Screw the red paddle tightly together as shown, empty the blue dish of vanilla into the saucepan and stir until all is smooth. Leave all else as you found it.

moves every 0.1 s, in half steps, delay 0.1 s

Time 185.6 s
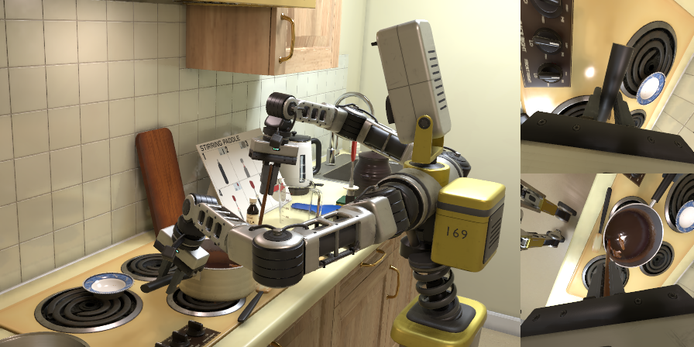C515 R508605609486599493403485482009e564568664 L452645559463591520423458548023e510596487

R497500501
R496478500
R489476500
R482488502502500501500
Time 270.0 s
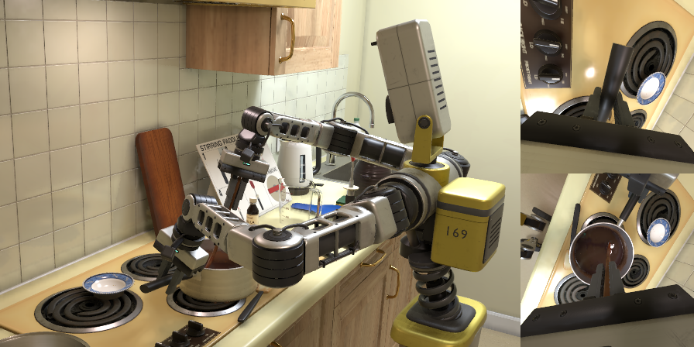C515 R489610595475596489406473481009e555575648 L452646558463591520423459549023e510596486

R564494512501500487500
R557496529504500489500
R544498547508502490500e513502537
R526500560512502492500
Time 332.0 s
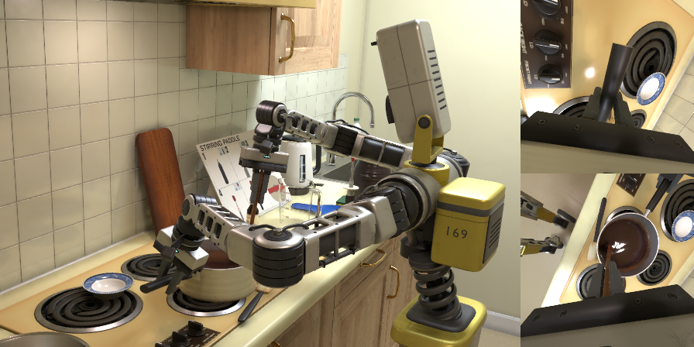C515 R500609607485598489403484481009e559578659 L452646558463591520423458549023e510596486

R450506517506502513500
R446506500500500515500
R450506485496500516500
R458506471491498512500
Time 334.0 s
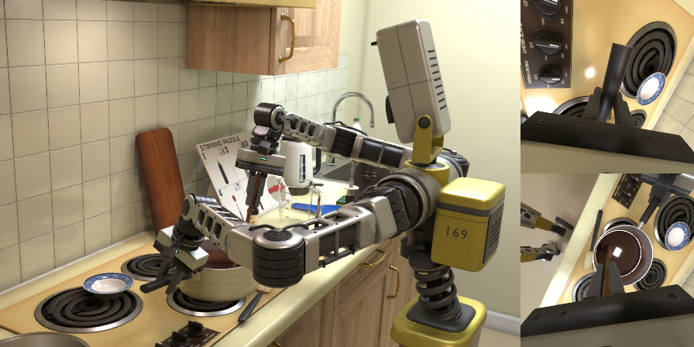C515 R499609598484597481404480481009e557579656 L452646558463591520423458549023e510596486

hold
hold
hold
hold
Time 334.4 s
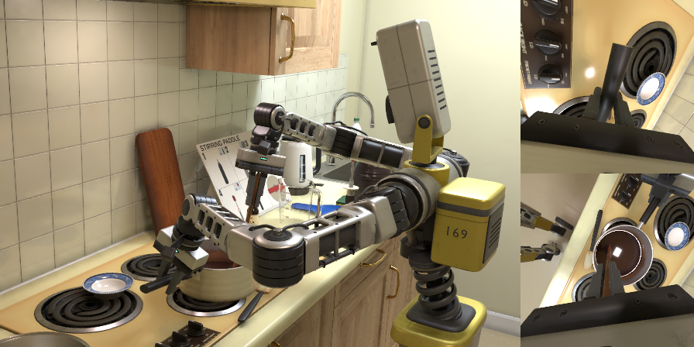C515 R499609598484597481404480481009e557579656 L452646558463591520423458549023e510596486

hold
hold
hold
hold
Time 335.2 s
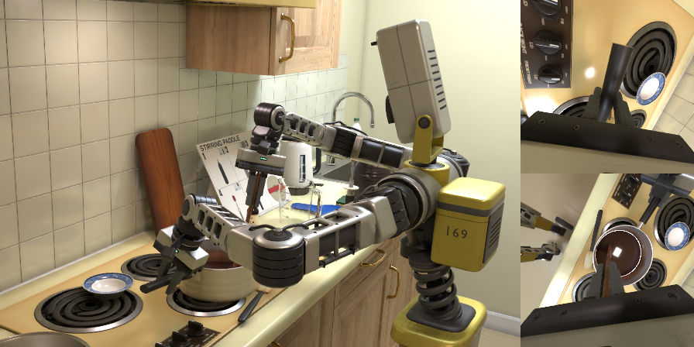C515 R499609598484597481404480481009e557579656 L452646558463591520423458549023e510596486

hold
hold
hold
hold
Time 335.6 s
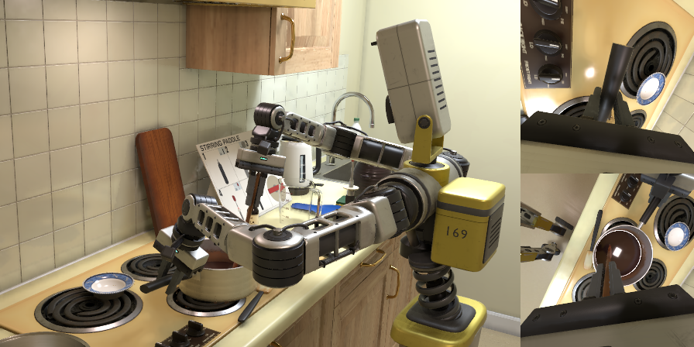C515 R499609598484597481404480481009e557579656 L452646558463591520423458549023e510596486

hold
hold
hold
hold
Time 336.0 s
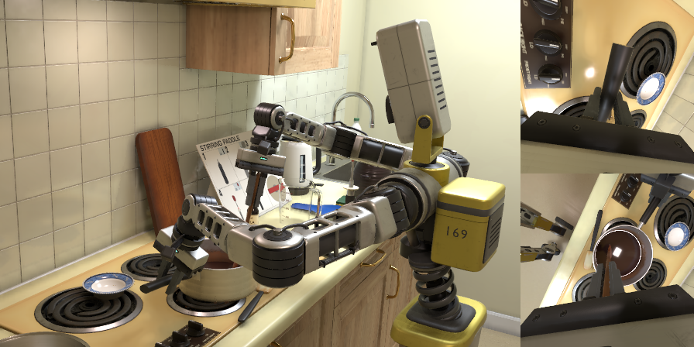C515 R499609598484597481404480481009e557579656 L452646558463591520423458549023e510596486

R486500486497500503500
R472502474495500507500
R455504478496500509500
R445506492500500511500
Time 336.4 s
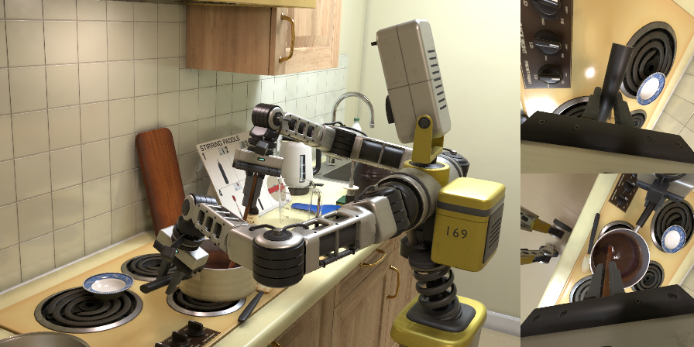C515 R495609595481596479404477481009e555579652 L452646558463591520423458549023e510596486

R446504513502502511500
R453504531505502510500
R472502549509502505500
R490502558511504504500
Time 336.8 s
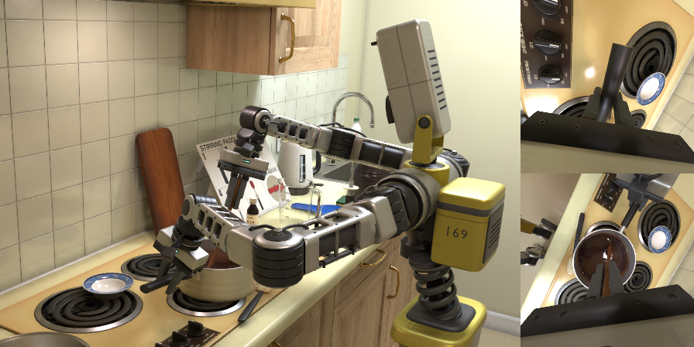C515 R485610598476595480406472481009e555579649 L452646558463591520423458549023e510596486

R511504560513504501500e510504536
R534502550511504494500
R551498535509502488500
R559496519505500487500
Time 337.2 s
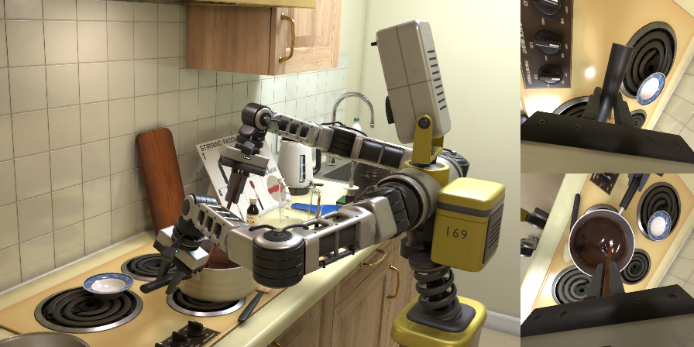C515 R489609609475596487405473482009e558579658 L452646558463591520423458549023e510596486

R560496500501500487500
R556496483498500489500
R542496465495498492500
R525496452491498495500
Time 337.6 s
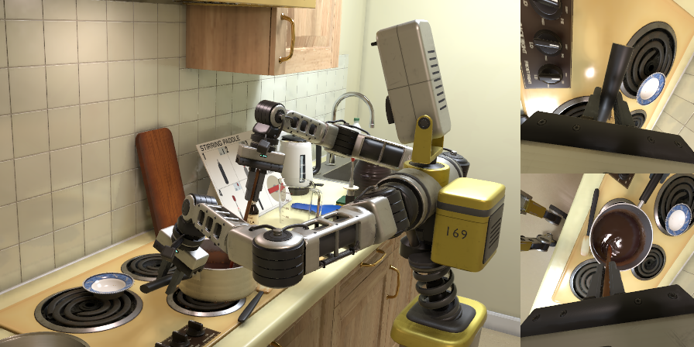C515 R501609608484598488404481481009e559579661 L452646558463591520423458549023e510596486

R504500446490498498500
R482502446490498503500
R461504457491498507500
R448504469494498510500
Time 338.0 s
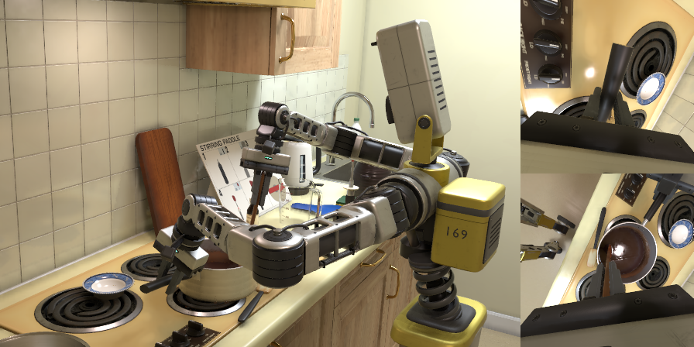C515 R500609597484597480404480481009e556580655 L452646558463591520423458549023e510596486

R443506486496500511500
R442504501500502511500
R447504520505502510500
R456502536507502509500
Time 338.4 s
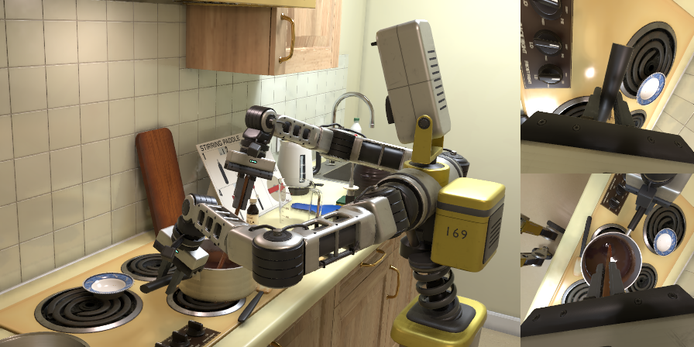C515 R488610595477595479405473482009e555580649 L452646558463591520423459549023e510596486

R476502551509502505500
R499500558510504502500
R521498556511504498500
R539500549512504492500
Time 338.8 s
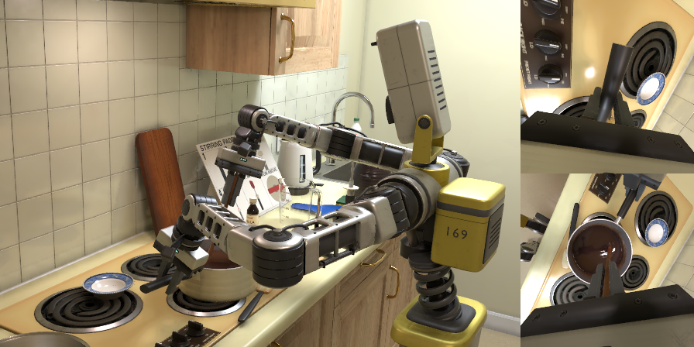C515 R485609605473595483406470482009e556579654 L452646558463591520423458549023e510596486

R552500531509502488500
R560498512505500487500
R560494494501500487500
R553494480495498490500
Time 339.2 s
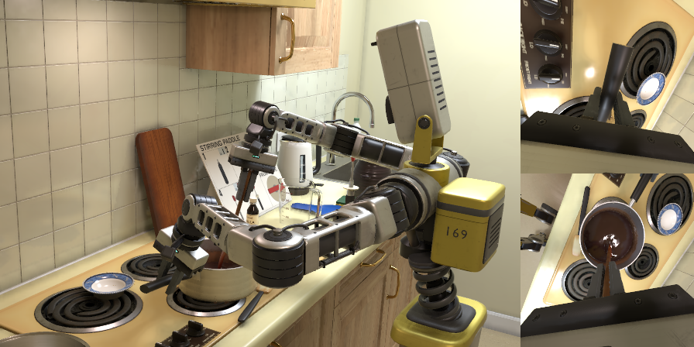C515 R496609610480597489404478481009e559578661 L452646558463591520423458549023e510596486

R539496461492498493500
R521500450491498495500
R498500445490498498500
R477502448490498505500
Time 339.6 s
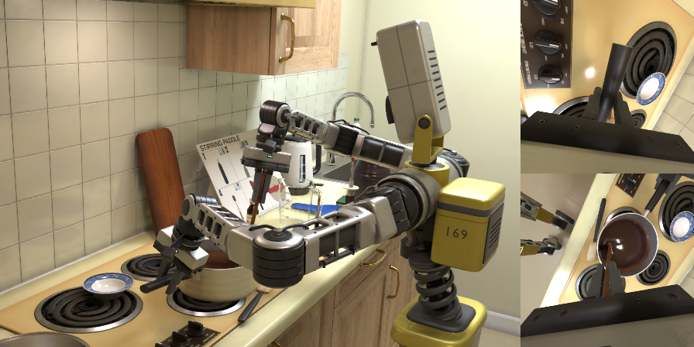C515 R503608602485598484403482481009e558579659 L452646558463591520423459549023e510596486

R458504458493498508500
R446504473494500510500
R442504490498500512500
R441504507500500511500
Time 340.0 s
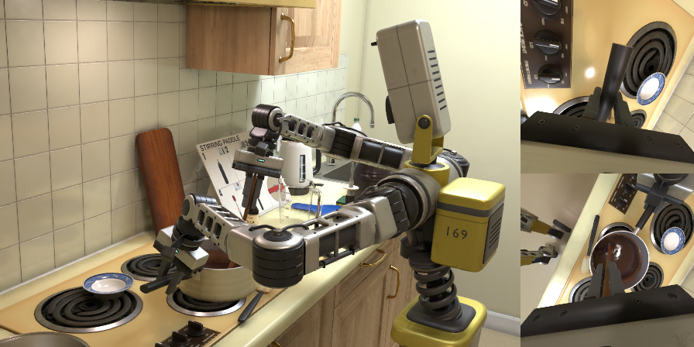C515 R494609594480596478405476482009e555579651 L452646558463591520423459549023e510596486

R447504525505502510500
R461504540508504507500
R482502551509504504500
R504498555509502499500
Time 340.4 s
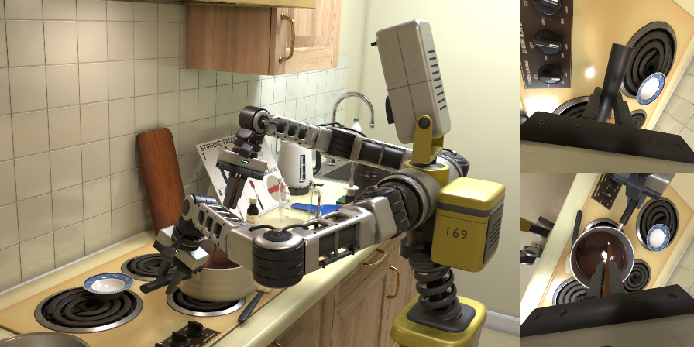C515 R484610600474595482406471482009e555579650 L452646558463591520423459549023e510596486

R526498553510502495500
R543500545512504492500e516500541
R556500528509502488500e514504536
R560498511505500487500
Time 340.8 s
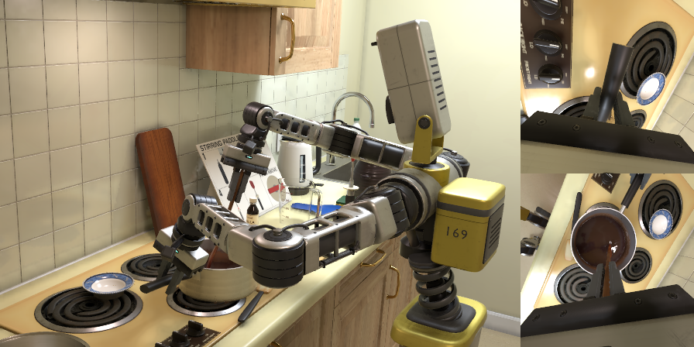C515 R490609610477596488405475482009e558579659 L452646558463591520423459549023e510596486

R557494490500500489500
R553494475495498490500
R536498458492498493500
R516500448491498496500
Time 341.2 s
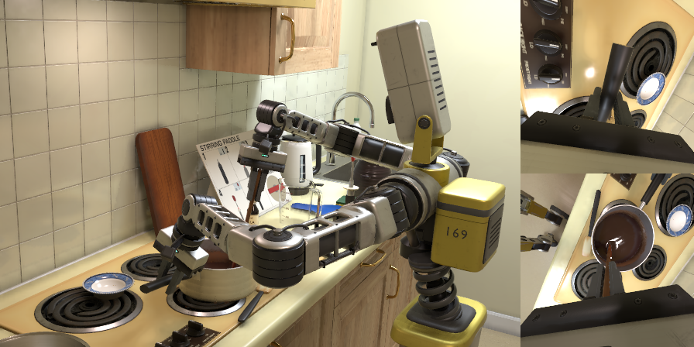C515 R502608607484598487404482481009e559579661 L452646558463591520423459549023e510596486

R492500443489498500500
R472502450490498505500
R454504463493498508500
R445504476496500511500
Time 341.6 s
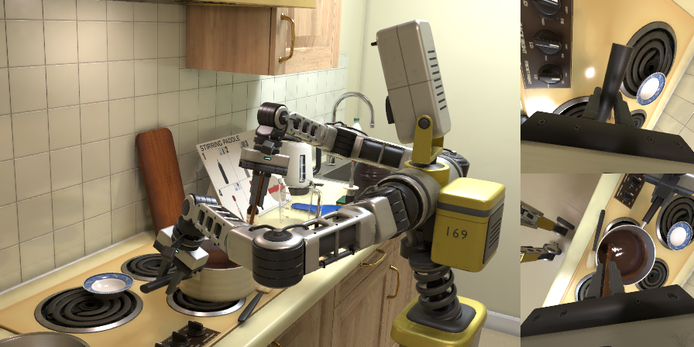C515 R499609596483596480404479481009e556580654 L452646558463591520423459549023e510596486

R441504492499500513500
R443504510502502511500
R452504530505502508500
R465502544508502507500
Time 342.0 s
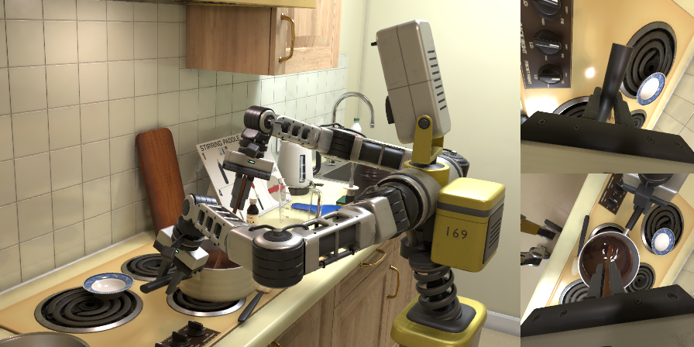C515 R487610595476595480406472482009e555579648 L452646558463591520423459549023e510596486

R488500553509502504500
R510498556509504499500
R529498552508504495500
R546500542511502489500
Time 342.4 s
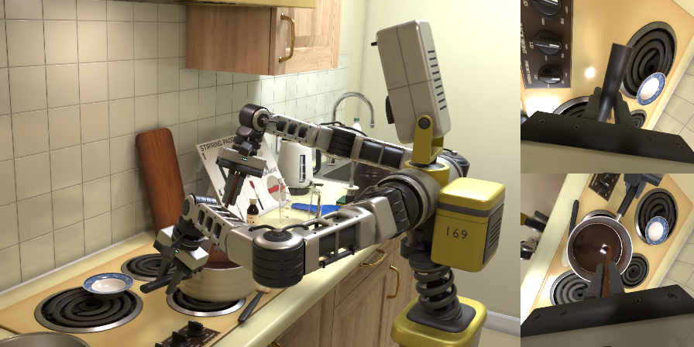C515 R486609606473595484406471482009e557579656 L452646558463591520423459549023e510596486

R557500524508502486500
R562498507503500486500
R557496486498498489500
R547496469495498490500
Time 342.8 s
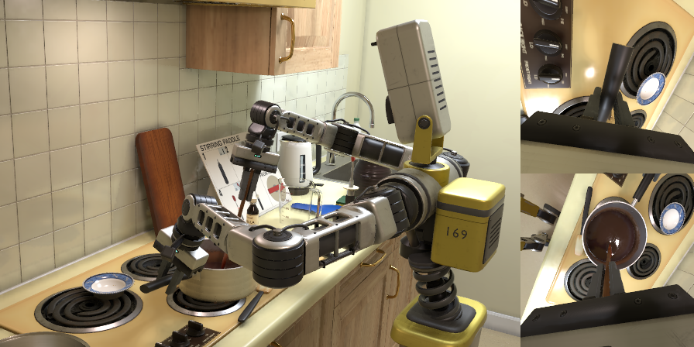C515 R497609610481598488404479481009e560578662 L452646558463591520423459549023e510596486

R526498454491498495500
R506500446490498498500
R490500453491500501500
R482500465494500504500
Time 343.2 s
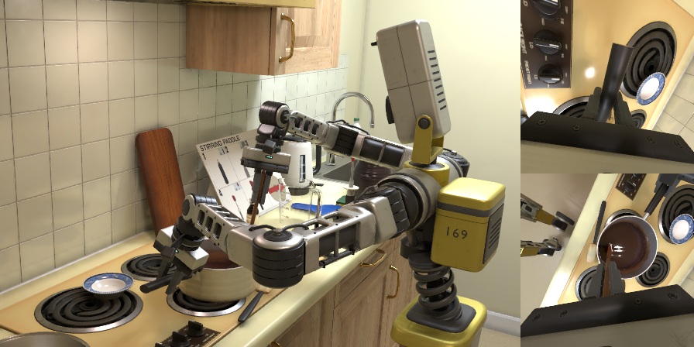C515 R502609600485597483404482481009e558579658 L452646558463591520423459549023e510596486

R488500482
R495500496
hold
hold
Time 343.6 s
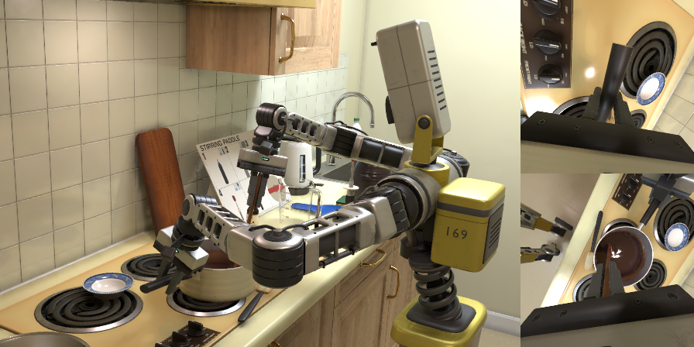C515 R500609597483597481404480481009e557579656 L452646558463591520423459549023e510596486

R500500500498500499500
hold
hold
hold
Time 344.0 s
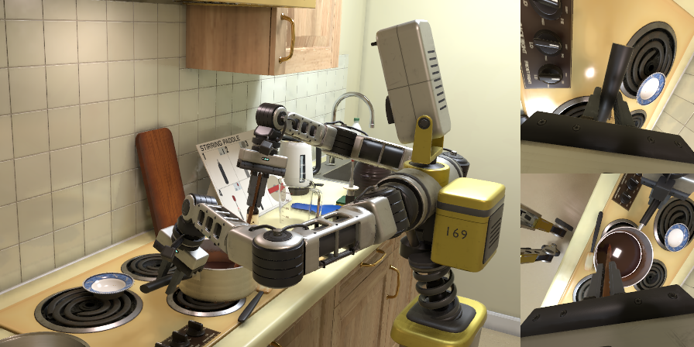C515 R500609597483597480404480481009e557579656 L452646558463591520423459549023e510596486

hold
hold
hold
hold
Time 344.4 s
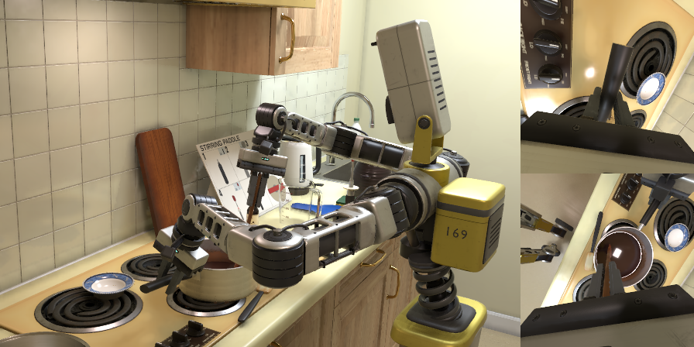C515 R500609597483597480404480481009e557579656 L452646558463591520423459549023e510596486

hold
hold
hold
hold
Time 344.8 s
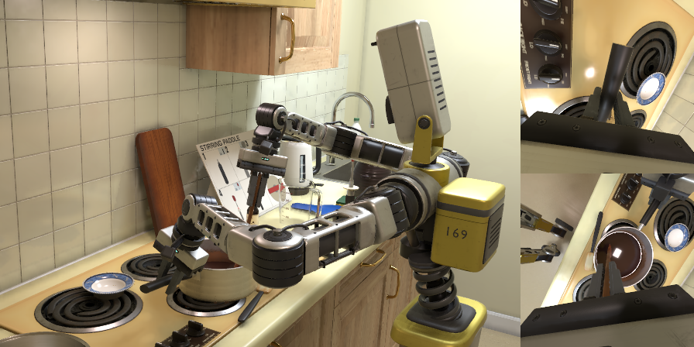C515 R500609597483597480404480481009e557579656 L452646558463591520423459549023e510596486

hold
hold
hold
hold
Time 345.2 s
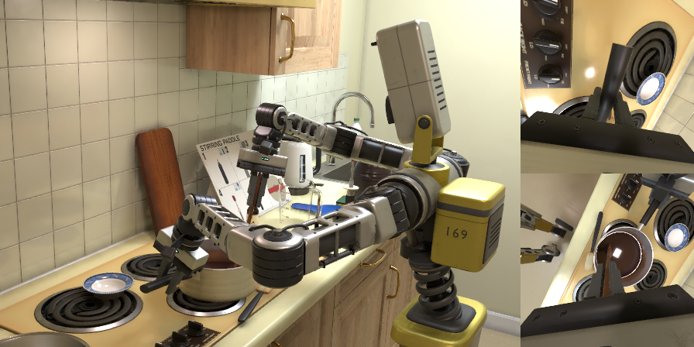C515 R500609597483597480404480481009e557579656 L452646558463591520423459549023e510596486

hold
hold
hold
hold
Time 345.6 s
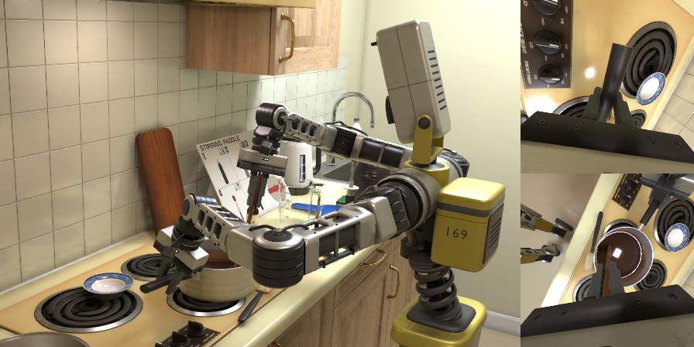C515 R500609597483597480404480481009e557579656 L452646558463591520423459549023e510596486

hold
hold
hold
hold
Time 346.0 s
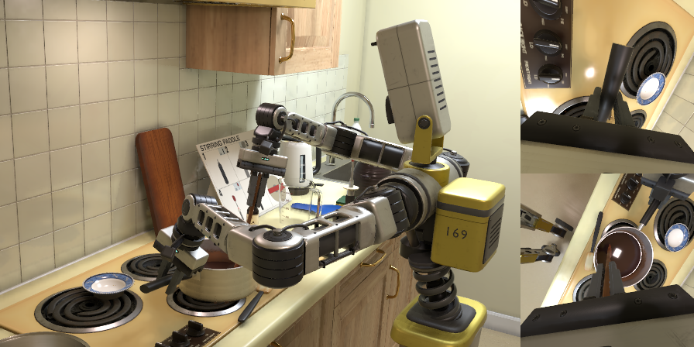C515 R500609597483597480404480481009e557579656 L452646558463591520423459549023e510596486

hold
hold
hold
R484502485497498503500
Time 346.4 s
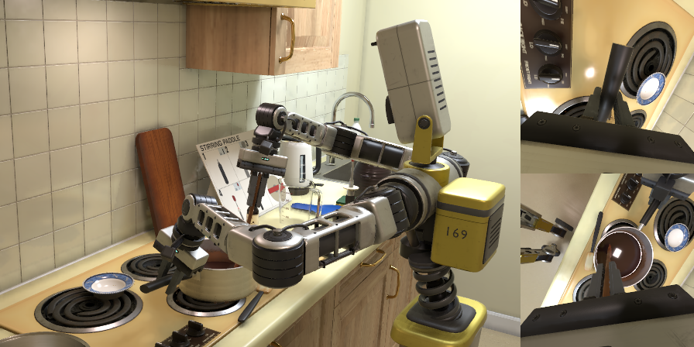C515 R500609597483597480404480481009e557579656 L452646558463591520423459549023e510596486

R470502473493498506500
R456504476495500507500
R447504488498500510500
R446504507502500511500
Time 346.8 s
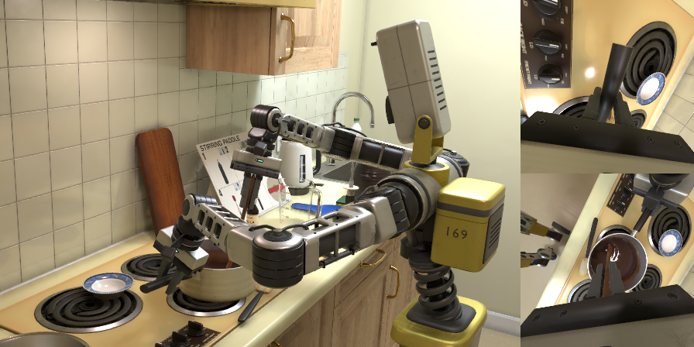C515 R493609593480595477405476481009e555580650 L452646558463591520423459549023e510596486

R451504526505502510500
R464504544506504507500
R477502553509504504500
R495500556510504502500
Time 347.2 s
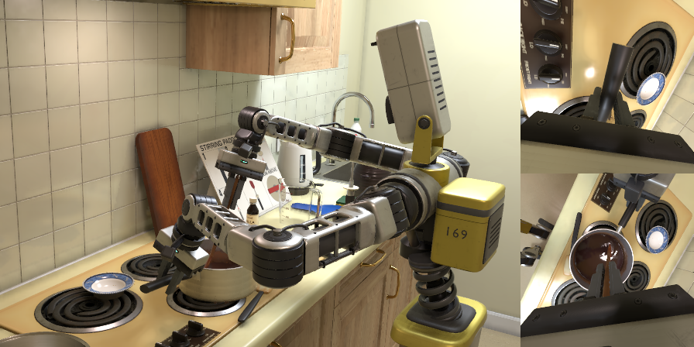C515 R483610599474595481406470482009e555579649 L452646558463591520423459549023e510596486

R510498556511502498500
R526500553513504494500e511502532
R540502546513504490500
R547500527508502490500
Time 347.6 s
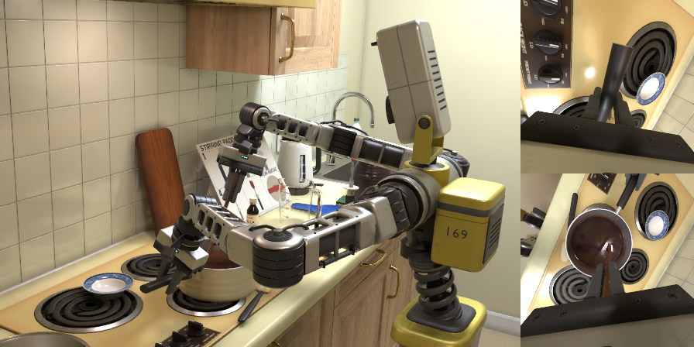C515 R486610610474596487406472482009e558579657 L452646558463591520423458549023e510597486

R552498514505500487500
R554498500501500486500
R553496486498498489500
R544496474495498492500
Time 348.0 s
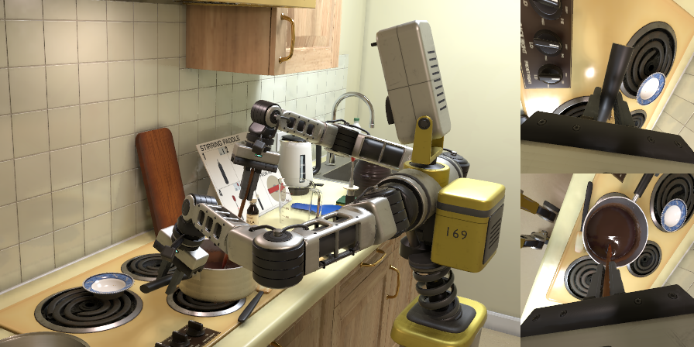C515 R497609612481598490404480481009e560579662 L452646558463591520423458549023e510597486

R536496463492498493500
R524498454491498495500
R513498449491498496500
R499500448489498500500
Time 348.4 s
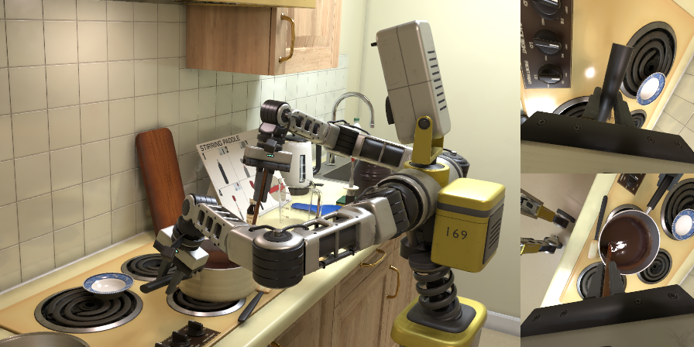C515 R504608604486598484403483481009e559580660 L452646558463591520423458549023e510597486

R487500450490498503500
R474502458492500505500
R464504465493500506500
R456504474495500509500
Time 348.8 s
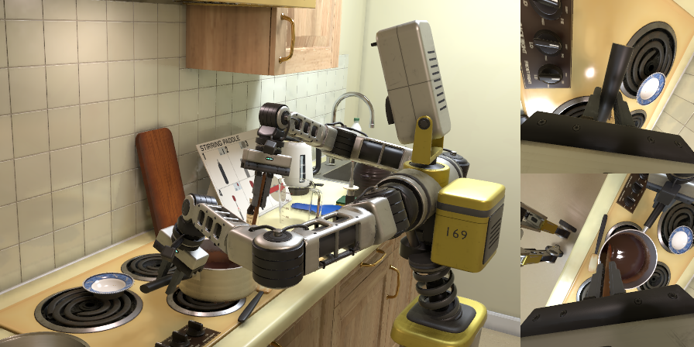C515 R501609594484596478404480481009e556580654 L452646558463591520423459549023e510597486

R450504485498500510500
R449504499500500511500
R449504510503500510500
R451504526505502508500
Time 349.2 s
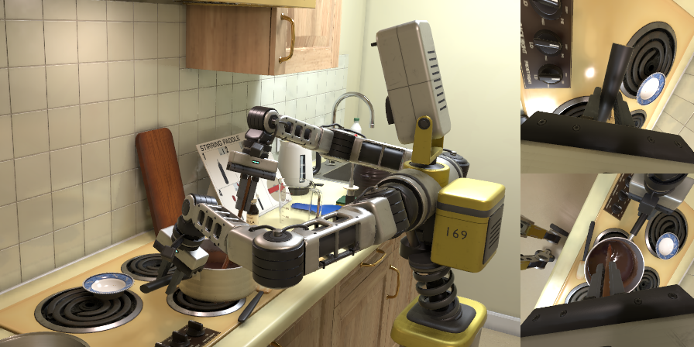C515 R490610592478595476405474481009e554580648 L452646558463591520423459549023e510597486

R459502538506502507500
R470502549508502507500
R485502556509504504500
R502500556509504499500
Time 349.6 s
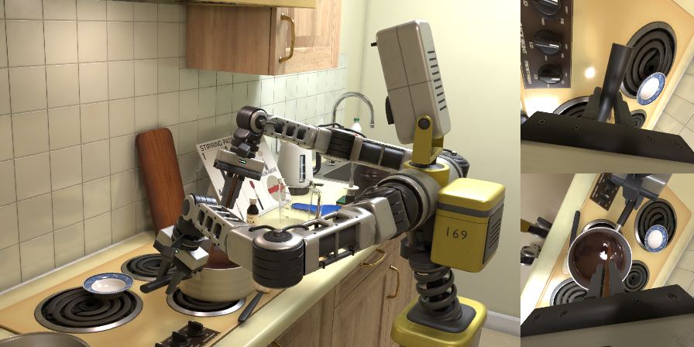C515 R482610600473595482406470481009e555579649 L452646558463591520423459549023e510597486

R515498555510502497500
R528500550511502494500
R540500541510504491500
R549502528510504487500
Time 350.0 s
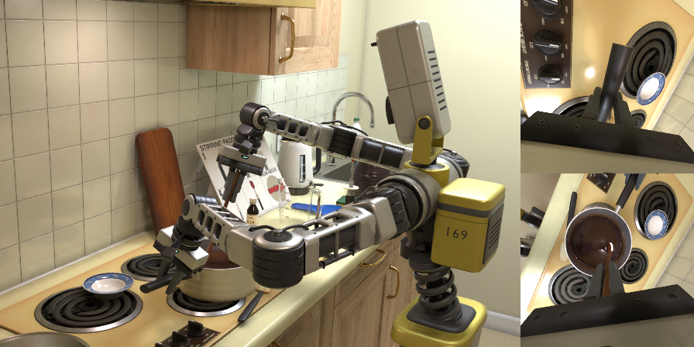C515 R486609611473595486406471481009e558578658 L452646558463591520423459549023e510597486

R551498511505500487500
R552496499501500487500
R552498488498500489500
R547498473496498488500
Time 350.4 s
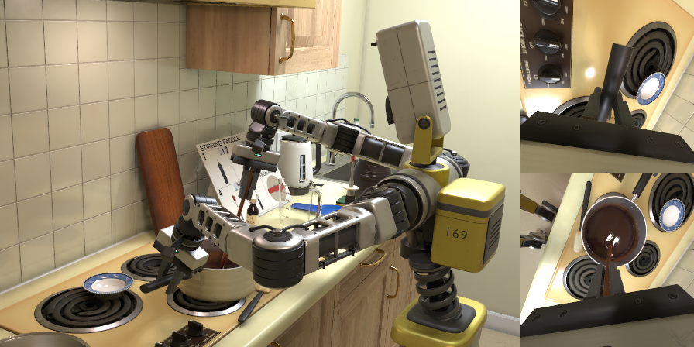C515 R497609613480597490404478482009e560578663 L452646558463591520423458549023e510597486

R538498463494498489500
R526498454491498495500
R515500450490498498500
R501500447489498500500
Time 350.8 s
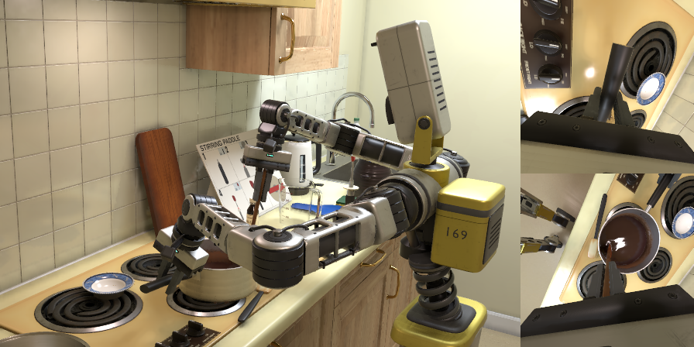C515 R504608604486598485403483481009e559579661 L452646558463591520423458549023e510597486

R489500451489498500500
R477500455492498503500
R466502461493498508500
R457504473495500509500
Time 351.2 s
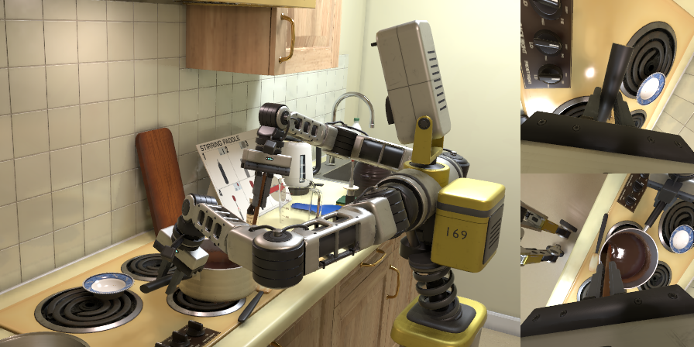C515 R501609594485596478404481481009e556579654 L452646558463591520423459549023e510597486

R452504486496500509500
R449504497500500511500
R447504509503502510500
R452504524503502508500
